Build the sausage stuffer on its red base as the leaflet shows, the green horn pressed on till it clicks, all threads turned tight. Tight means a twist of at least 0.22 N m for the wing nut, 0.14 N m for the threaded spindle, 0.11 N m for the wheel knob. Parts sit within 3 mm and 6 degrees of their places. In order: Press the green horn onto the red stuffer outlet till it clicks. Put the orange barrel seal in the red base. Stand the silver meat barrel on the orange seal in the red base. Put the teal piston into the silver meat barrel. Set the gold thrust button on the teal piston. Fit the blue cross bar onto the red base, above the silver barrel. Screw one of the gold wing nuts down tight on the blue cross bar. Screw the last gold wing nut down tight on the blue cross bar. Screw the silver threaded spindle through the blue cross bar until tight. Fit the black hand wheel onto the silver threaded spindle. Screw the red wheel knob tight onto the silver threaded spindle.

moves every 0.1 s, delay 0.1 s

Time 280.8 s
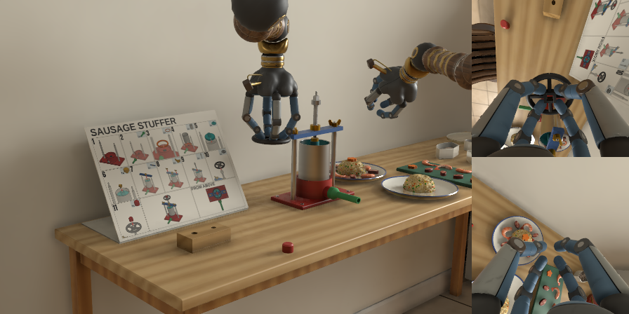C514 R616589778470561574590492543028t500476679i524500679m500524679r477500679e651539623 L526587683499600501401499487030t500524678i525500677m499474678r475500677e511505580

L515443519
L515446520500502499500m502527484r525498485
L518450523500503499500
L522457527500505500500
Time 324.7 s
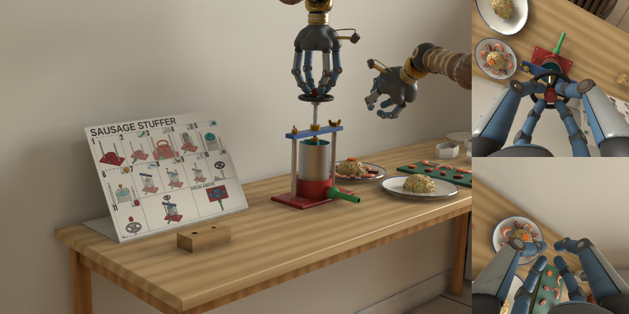C514 R616589778470561574590492543028t500476679i524500679m500524679r477500679e651540623 L560568729500600500547500412033t500526679i527500679m500473679r474500679e532494628

L501500498500451500500e510510498
L501499498501450500500
L500499498500449501500
L500500498500449500500e511510500
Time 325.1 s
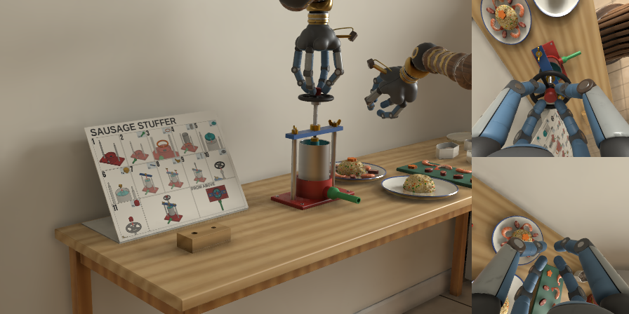C514 R616589778470561574590492543028t500476679i524500679m500524679r477500679e651539623 L560568728501600500595500469033t500526679i527500679m500473679r474500679e537499626

L500499499500459500500
L500499499501479500500
hold
L500499498500500501500
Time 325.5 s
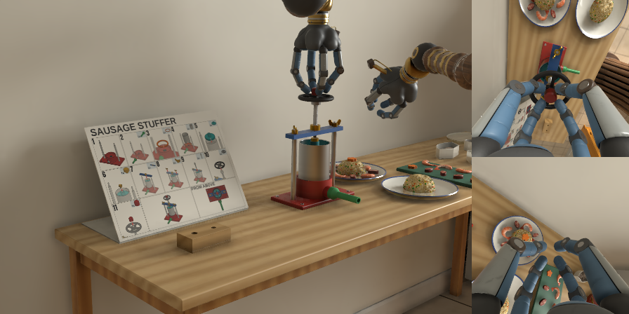C514 R616589778470561574590492543028t500476679i524500679m500524679r477500679e651539623 L560568729501600501599499517033t500526679i527500679m500473679r474500679e539502625

hold
hold
Lt500496500i494500500m500505500r505500500
hold
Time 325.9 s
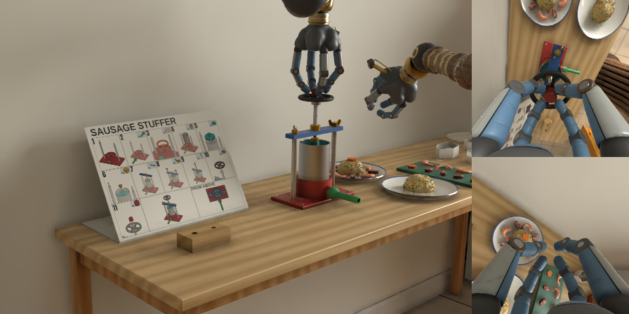C514 R616589778470561574590492543028t500476679i524500679m500524679r477500679e651539623 L560568729500600500599500517033t500526679i527500679m500473679r474500679e539501626

Lt500496501i494500500m500505500r506500500
Lt500496500i495500499m500505499r506500499
Lt500495500m500505500r501500499
Lt500492496i487500493m500512494r513500493
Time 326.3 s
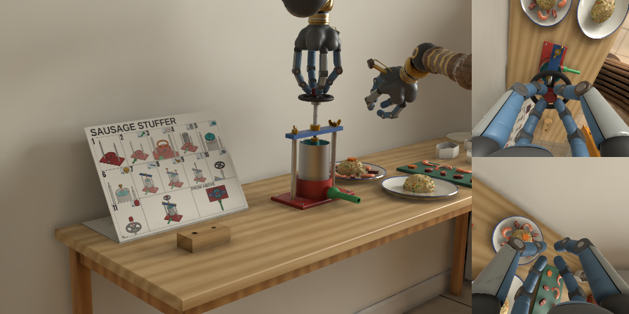C514 R616589778470561574590492543028t500476679i524500679m500524679r477500679e651539623 L560568729500600500599500517023t500521679i521500680m500478679r478500680e539501626

Lt500484490i475500484m500524485r526500484
hold
L500498498500510500500m500523485
L501498498500530500500t500485491i476500486r525500485
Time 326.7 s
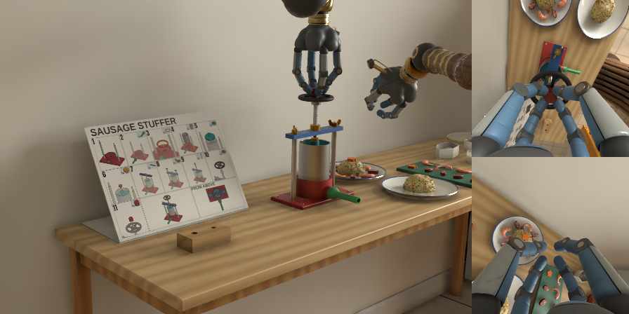C514 R616589778470561574590492543028t500476679i524500679m500524679r477500679e651539623 L559569729500600500599500511020t500520678i519500678m500480678r479500679e539501626

L501498498500545500500t500484490i474500484m500525484r527500483e489487503
L500498498501551500500t500482488i471500481m500528481r530500480
L500498498500551500500t500479487i468501479m500532479r533500478
L500498499500551500500t500478486i467500477m500533477r534500477e489485505
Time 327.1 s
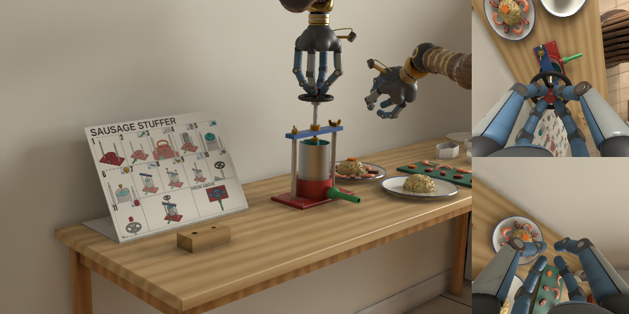C514 R616589778470561574590492543028t500476679i524500679m500524679r477500679e651539623 L560569728500600501581501442020t500520678i519500678m500480678r480500678e534497627

L500498499500551500500
L500497499500550500500
L500497499500549500500e492485505
L500498499500548500500
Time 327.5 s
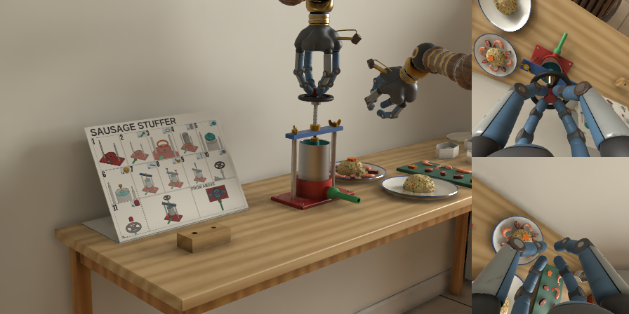C514 R616589778470561574590492543028t500476679i524500679m500524679r477500679e651539623 L560569728500600501518501402020t500520678i519500678m500480678r480500678e530491628

L500497499500548500500
L500497499500548500500e493486505
L500498499500549500500
L500498499500549500500
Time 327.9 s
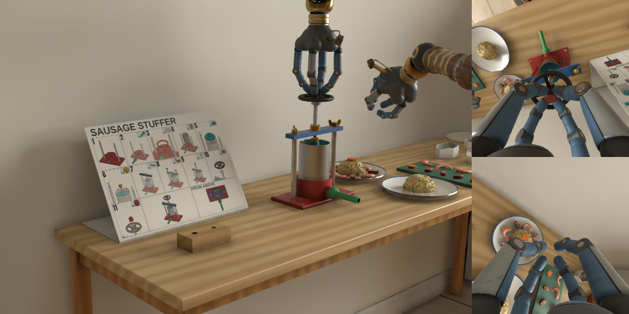C514 R616589778470561574590492543028t500476679i524500679m500524679r477500679e651540623 L560569728500600500447500415020t500520678i519500678m500480678r480500678e527485630

L500497499500548500500e495486504
L500497499500548500500
L500498499501549500500
L500497499501549500500e496489504
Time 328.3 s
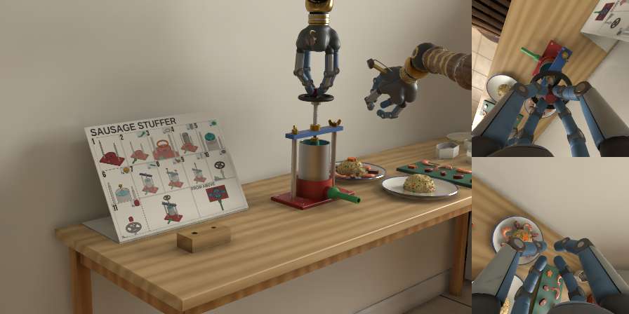C514 R616589778470561574590492543028t500476679i524500679m500524679r477500679e651539623 L560569728500600500404500473020t500520678i519500678m500480678r480500678e525481631

L500497499500549500500
L500498500500548500500
L501497499501548500500e498489505
L501497499501549500500
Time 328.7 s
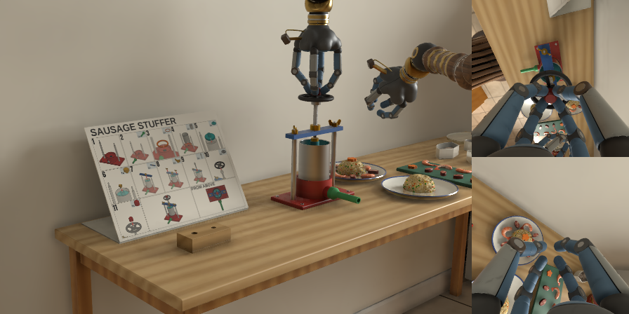C514 R616589778470561574590492543028t500476679i524500679m500524679r477500679e651539623 L559569728500600500411500545020t500520678i519500678m500480678r480500678e523476633

L501498499501549500500
L501497499501549500500i467502477r534498477e498490505
L501497499500549500500e498483508
L502498500500538500500i468505478m505533477r534494476
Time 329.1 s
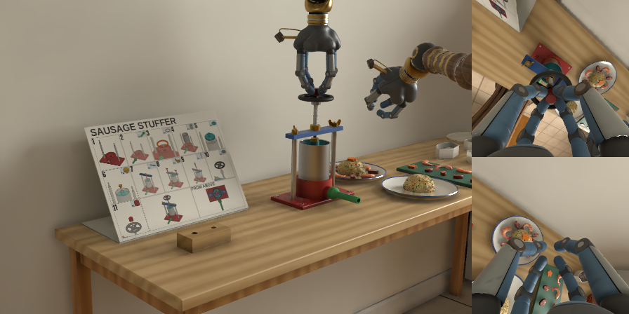C514 R616589778470561574590492543028t500476679i524500679m500524679r477500679e651540623 L559569728500600500465500594019t500520678i518494677m494480678r480505678e522471634

L501497499500518500500i469510479m509533478r534490477
L502497499501505500500i469513479m511533477r534488477
hold
Lt499479487i469515479m513533477r534486477
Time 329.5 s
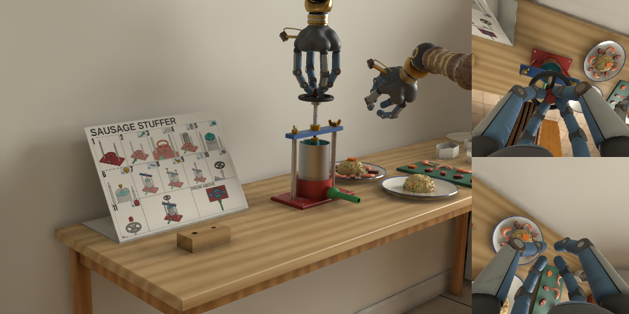C514 R616589778470561574590492543028t500476679i524500679m500524679r477500679e651540623 L559569728500600501480499598019t500519677i518493677m493480678r480506678e522470635

L501497499500506500500
L502497499500518500500t499479487i469517478m514533477r534484477
L501497498500519500500e501495503
L500497498500510500500t499479487i468521477m516533477r531481478
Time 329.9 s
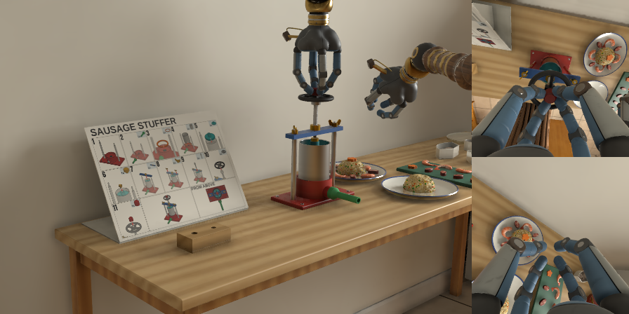C514 R616589778470561574590492543028t500476679i524500679m500524679r477500679e651539623 L560569729500600500498500600018t500519677i518491678m493481677r482507677e522469635

hold
Lt499479487i467524476m518532476r530478478
Lt499479487i467525476r530477478
Lt498479487m519532477r530476478
Lt499484490i473518482m512527482r525484483
Lt500494497i491504496m504509496r508496496
Lt500501500i501500500m500499500r499500500
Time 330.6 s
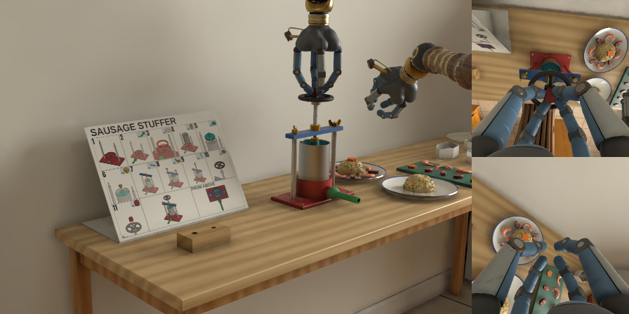C514 R616589778470561574590492543028t500476679i524500679m500524679r477500679e651539623 L560569729500600500499500600018t500519677i518491678m493481677r482507677e522468635

Lt500501500m501499500
L500498498500502500500t500502500i502501500m501498500r499499500
Lt500502499i502501499m501498499r499499499
Lt500505500i506503500m503496500r494498500
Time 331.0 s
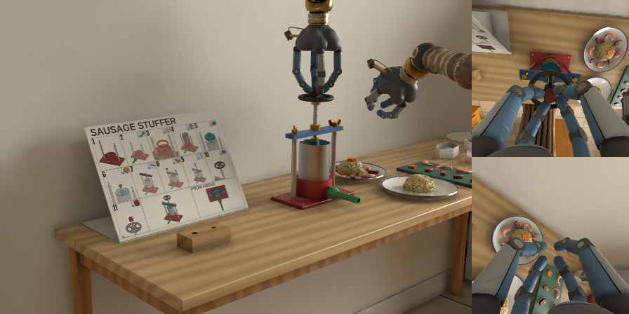C514 R616589778470561574590492543028t500476679i524500679m500524679r477500679e651539623 L559569729500600500501500600024t500522678i521491678m492478678r479508678e522468635

Li507506500m506494500r493495500
Lt500504501i506507501m506495501r493494501
Lt500502501r497495501
L501498498i501503501m503499501
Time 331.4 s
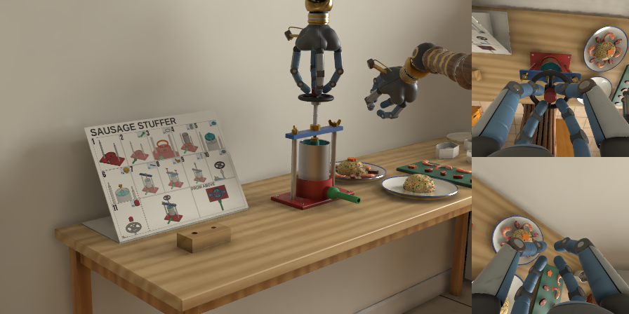C514 R616589778470561574590492543028t500476679i524500679m500524679r477500679e651539623 L559569729500600500502500600034t500527678i527497678m498473678r473502678e522468635

L501489498i500502501
L500480498
L500480498i500501500
L500486498
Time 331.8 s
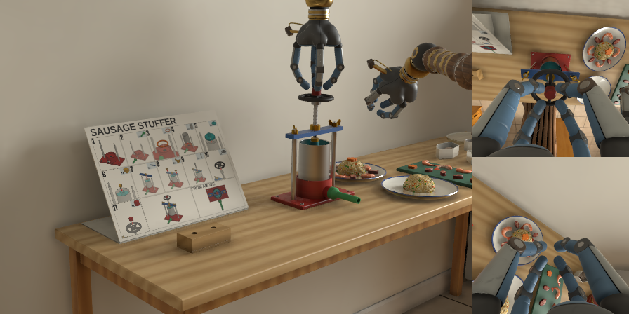C514 R616589778470561574590492543028t500476679i524500679m500524679r477500679e651539623 L560563728500600500502500600035t500528679i528500679m500472679r472501679e520465635

L500491499
L501495499
L501497498
hold
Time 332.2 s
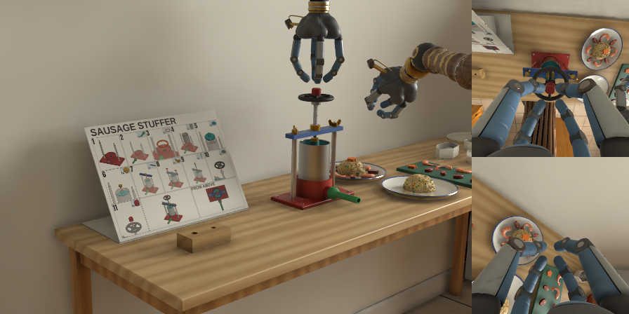C514 R616589778470561574590492543028t500476679i524500679m500524679r477500679e651539623 L560560728500600500502500600035t500528679i528500679m500472679r472501679e520464635

hold
hold
L493495489509499503500
L487491480517499506500e463495463
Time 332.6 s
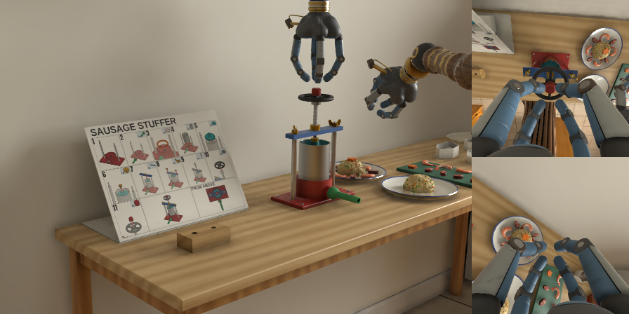C514 R616589779470561574590492543028t500476679i524500679m500524679r477500679e651539623 L558559728498600505501495600035t500528679i528500679m500472679r472501679e516464632

L483489473522499508500e459495454
L482488471524499509500e462498449
L482488471525500509500e466498448
L483489472524500508500e473505448
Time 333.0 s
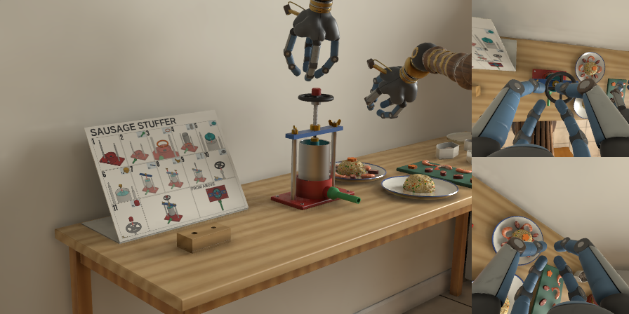C514 R616589778470561574590492543028t500476679i524500679m500524679r477500679e651539623 L550554717486591540503460592035t500528679i528500679m500473679r473501679e499462610

L484491473523499508500
L482492472522498508500
L479491470522498508500
L476493466520498508500
